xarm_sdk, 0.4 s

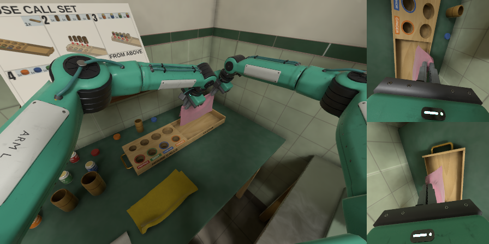R 817 -273 1030, 42 24 -87, -76 -43 -49, 2. L 715 -108 1027, 40 25 -88, 76 44 47, 8. Base. Head -8 40. Camera 141 -14 1415, 76 -11 -65, -14 -99 0
right.set_servo_cartesian([816.9, -272.7, 1030.1, -151.0, 0.0, -60.2])
right.set_gripper_position(17)
left.set_servo_cartesian([715.2, -107.7, 1026.9, 151.7, -0.7, 120.5])
left.set_gripper_position(59)
base.move(0.0, 0.0, 0.0)
head.move(-8.0, 40.0)

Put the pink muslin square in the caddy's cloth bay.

right.set_servo_cartesian([852.6, -263.1, 1029.8, -149.0, 0.1, -60.1])
right.set_gripper_position(41)
left.set_servo_cartesian([752.0, -97.6, 1027.0, 149.8, -0.4, 120.5])
left.set_gripper_position(38)
base.move(-0.3, 0.0, 0.0)
